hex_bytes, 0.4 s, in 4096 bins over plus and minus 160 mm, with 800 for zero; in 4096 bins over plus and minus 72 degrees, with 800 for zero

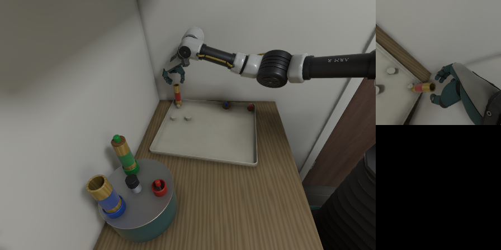R -95 429 793, 6 97 24, -99 2 17, 39, tips 15 20 124, 24 74 125, 6 74 125, -10 40 66, -21 40 59. Base. Camera 1325, -6 67 74, 100 9 0

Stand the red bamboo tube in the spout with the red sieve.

8238108667F57FE80297F800800800800800800800800800800800800800800800800800800
